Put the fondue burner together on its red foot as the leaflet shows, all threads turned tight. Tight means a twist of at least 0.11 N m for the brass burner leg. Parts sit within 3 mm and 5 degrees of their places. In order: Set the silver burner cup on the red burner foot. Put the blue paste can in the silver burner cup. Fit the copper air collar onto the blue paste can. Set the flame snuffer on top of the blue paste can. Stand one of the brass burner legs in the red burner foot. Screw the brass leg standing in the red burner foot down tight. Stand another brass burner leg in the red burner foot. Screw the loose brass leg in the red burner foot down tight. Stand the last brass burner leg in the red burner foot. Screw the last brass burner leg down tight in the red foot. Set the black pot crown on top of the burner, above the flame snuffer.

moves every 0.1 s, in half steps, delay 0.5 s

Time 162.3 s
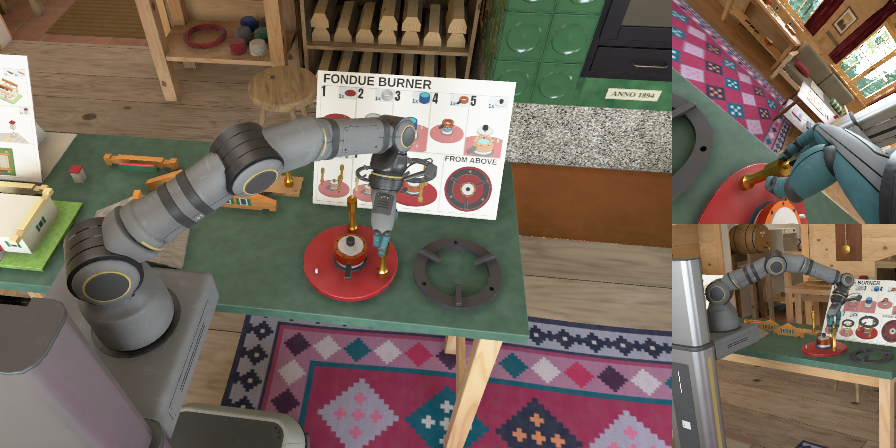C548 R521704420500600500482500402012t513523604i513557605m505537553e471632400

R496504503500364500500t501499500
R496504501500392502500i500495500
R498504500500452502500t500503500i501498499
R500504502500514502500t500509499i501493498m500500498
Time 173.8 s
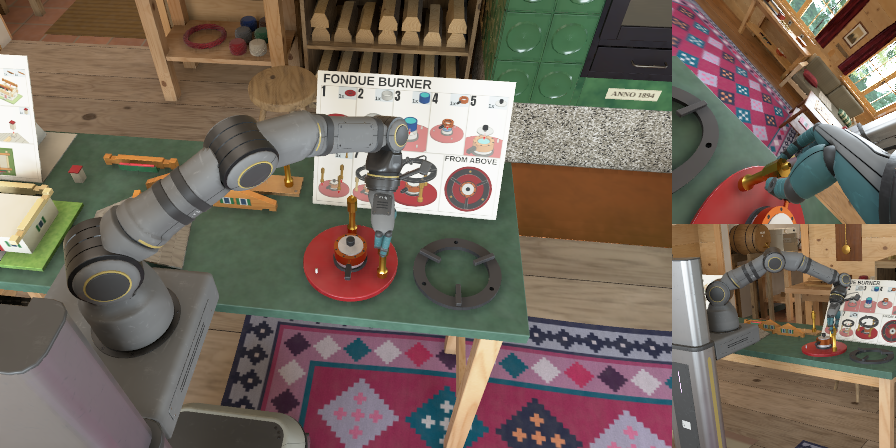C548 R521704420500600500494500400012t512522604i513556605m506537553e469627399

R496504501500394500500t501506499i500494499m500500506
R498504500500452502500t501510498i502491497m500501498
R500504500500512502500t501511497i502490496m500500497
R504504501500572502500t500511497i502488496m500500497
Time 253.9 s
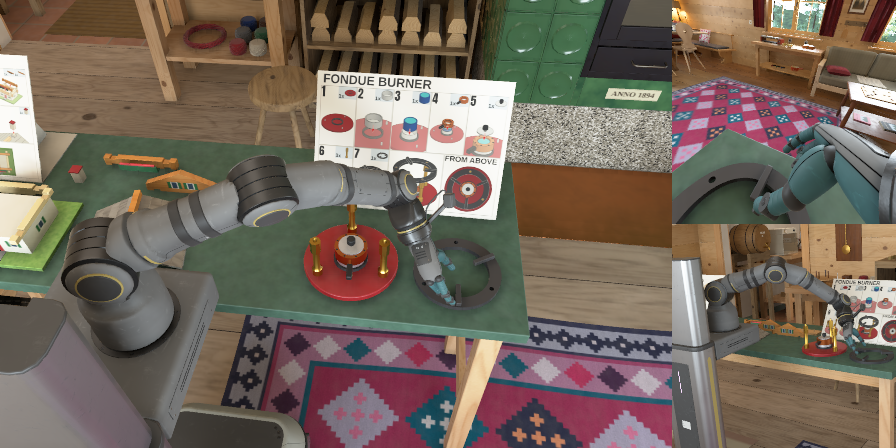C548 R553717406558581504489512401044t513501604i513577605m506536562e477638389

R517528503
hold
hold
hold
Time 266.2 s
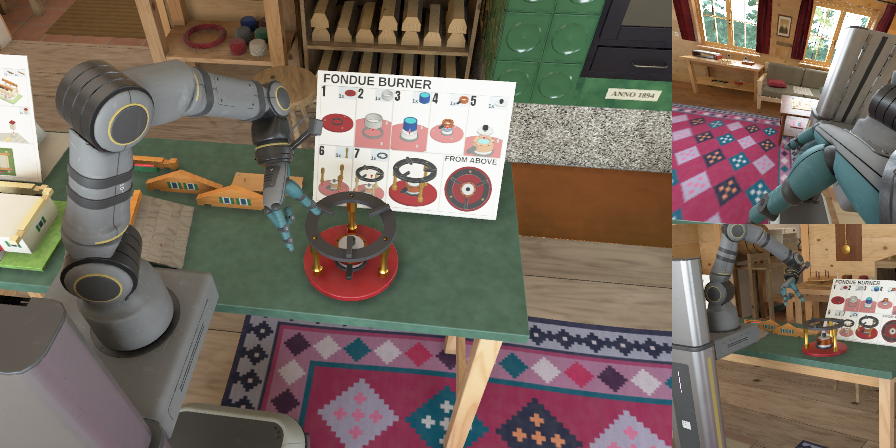C548 R485671403551582474454500411055t512493604i512584605m506537562e437596384

hold
hold
hold
hold
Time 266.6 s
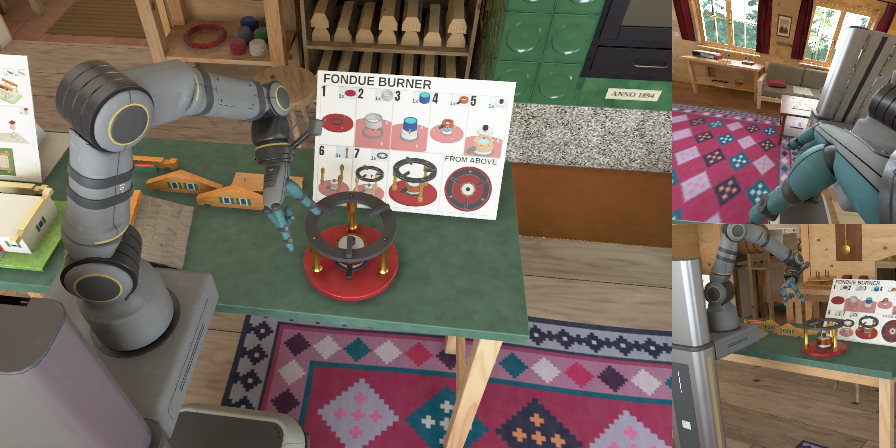C548 R485671403551582474454500411055t512493604i512584605m506537562e437596384

done
